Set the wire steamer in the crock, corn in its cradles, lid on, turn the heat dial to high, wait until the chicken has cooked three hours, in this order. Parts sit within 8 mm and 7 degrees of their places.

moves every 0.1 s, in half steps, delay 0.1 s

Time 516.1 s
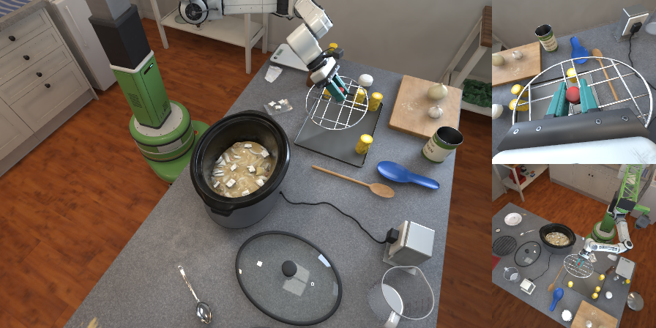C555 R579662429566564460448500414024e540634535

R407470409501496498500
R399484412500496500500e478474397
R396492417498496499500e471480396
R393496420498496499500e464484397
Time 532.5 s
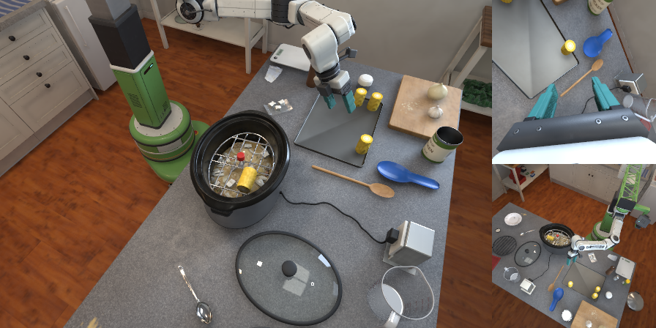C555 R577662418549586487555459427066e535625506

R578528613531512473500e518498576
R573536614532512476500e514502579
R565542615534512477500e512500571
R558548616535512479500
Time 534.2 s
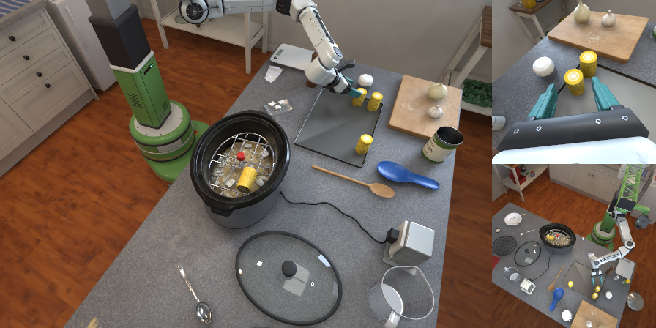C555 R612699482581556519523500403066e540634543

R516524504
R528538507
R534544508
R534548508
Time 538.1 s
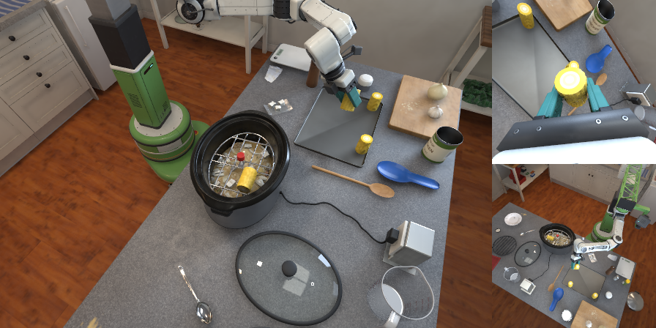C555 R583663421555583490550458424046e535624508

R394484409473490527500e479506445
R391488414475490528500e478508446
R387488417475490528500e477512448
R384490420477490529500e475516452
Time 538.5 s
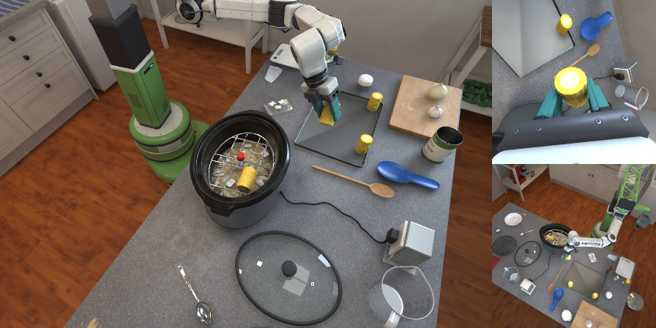C555 R560660402540589478563456437046e530625496

R381494425478490531500e475518452
R377496432479490532500e476520459
R375496437479490532500e477520457
R371498440481490533500
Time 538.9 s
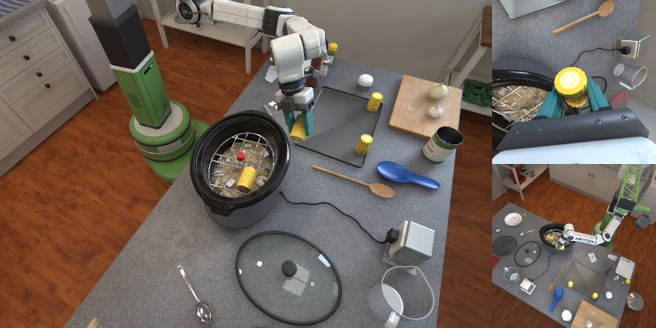C555 R535658386522591465577462449046e525629486

R369498444482490536500
R368498452484490537500
R365496457487490536500
R371506463487490534500e473532469
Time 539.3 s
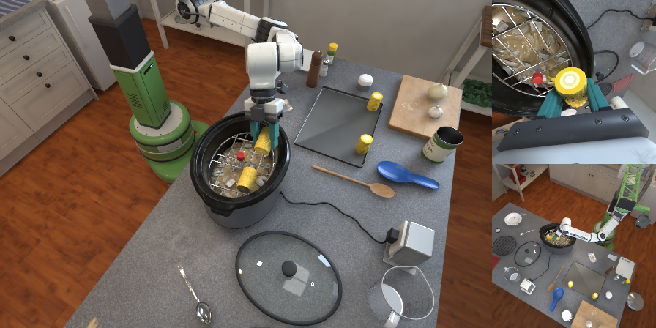C555 R508658375502589455588477459046e519635477

R385524471491490531500
R409548481492492525500
R433572487495496520500
R459578493496498512500
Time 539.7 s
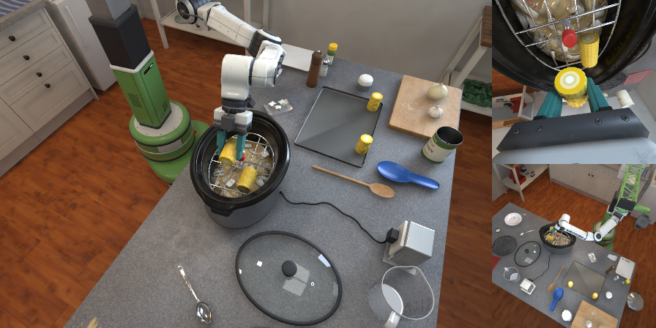C555 R484663368487585449594495467046e514644472

R479566498
R491540500499500502500
R498518499
hold
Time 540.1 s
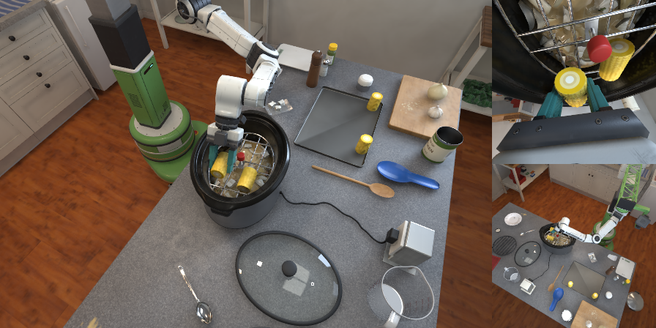C555 R478677367482583447595500468046e513654473

hold
hold
R499512502
R500526500
R500534500e503514508
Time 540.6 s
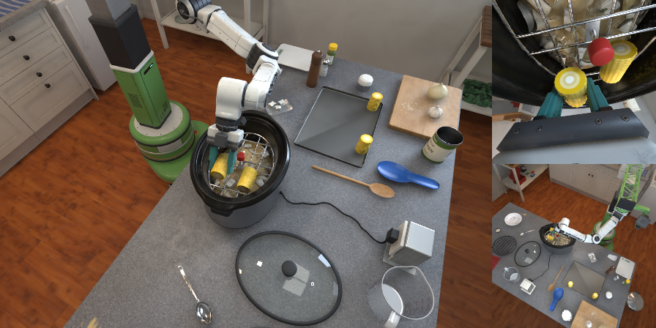C555 R478678367482583447595500468046e513655473

R500532500
R501528503
R500522500500500500511
R500512500
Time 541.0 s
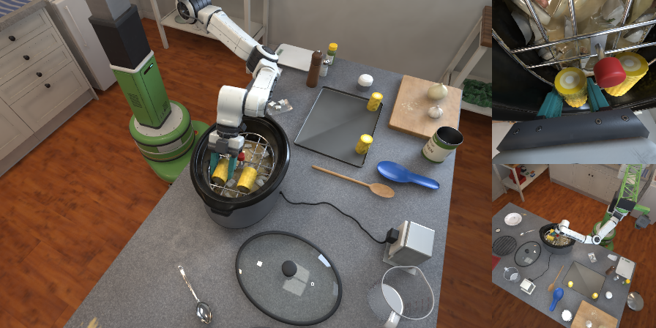C555 R478685367482583447595500468046e513658474

hold
hold
hold
hold
R500478500
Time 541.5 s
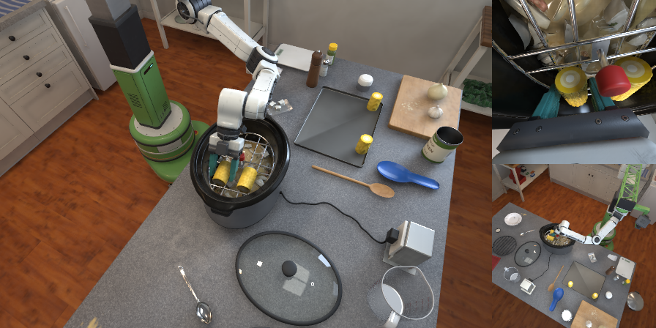C555 R478687367482583447595500468057e513659475

R500454500
R502422501
R506404501
R525398504502502492500e507426490
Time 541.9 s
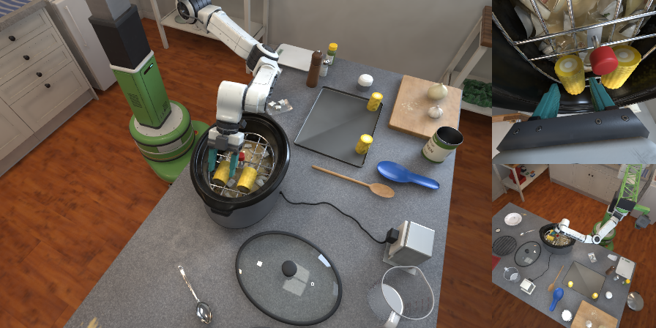C555 R478678367482583447595500468057e513655473

R552412508505504485500
R589438515508506475500
R614468523512506468509
R632488530514508462500
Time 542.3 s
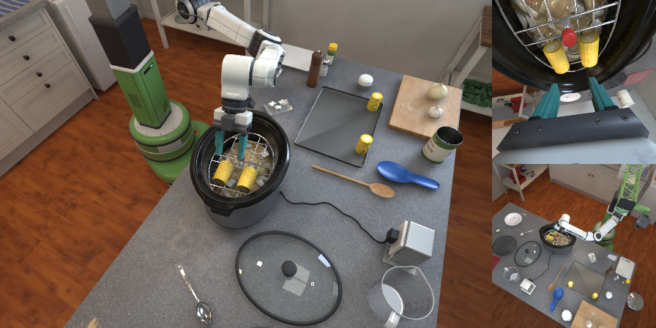C555 R489660369490586450593491465057e515640472

R638498537518508460500
R639502545520508461500e522456527
R638500551521508462500
R637498557523508462500
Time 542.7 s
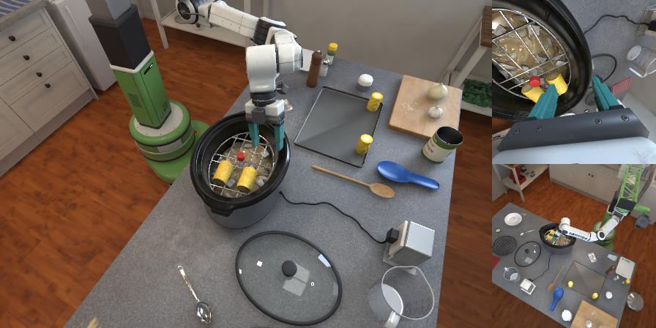C555 R517659376512591461586471457066e519631477

R633498560525508463500
R630498567524508465500
R627500572526508466500
R624502578528508467500e521476538
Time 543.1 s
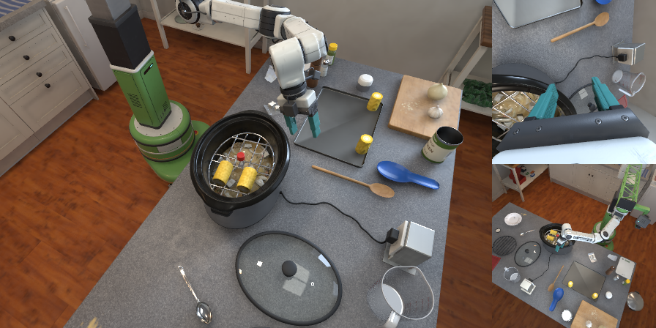C555 R545659389534591475573458446066e524625484

R621504580529508468500e520476537
R618506586530508470500
R612512589531508473500
R607516594531508473500
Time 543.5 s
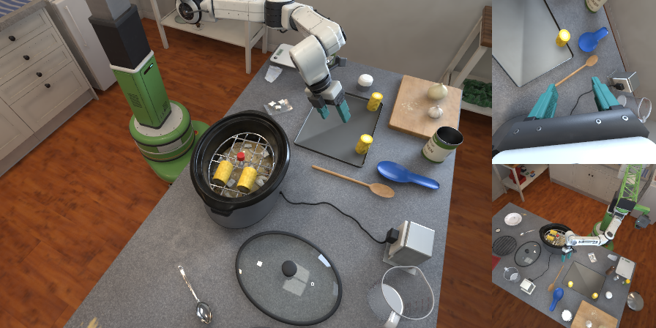C555 R568660403551585489561455435066e528622492

R604522597531508473500
R598528600532508476500e522500554
R592532602533508479500
R587536604534508481500
